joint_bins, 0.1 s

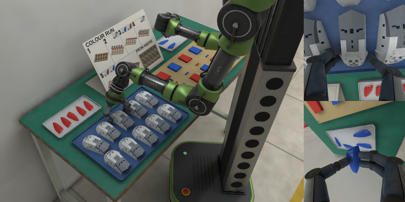R joints 21 -19 119 -71 -100 -70, 271 -485 118, 0 -59 -81, 69 58 -42, 17, tips 0 -17 129, 12 17 130, -12 17 131. L joints -27 6 89 -38 -83 -111, 504 82 18, -3 2 -100, 74 67 -1, 55, tips 0 36 144, 12 -36 147, -12 -37 147. Torso joints 680. Base. Camera 292 1016 1050, 4 -71 -70, -100 -6 0

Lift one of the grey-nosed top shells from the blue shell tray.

113 127 135 126 123 143 30 128 128 128 128 128 128 128 128 128 128 130 134 131 121 125 81 128 128 129 128 127 128 128 128 128 128 128 128 128
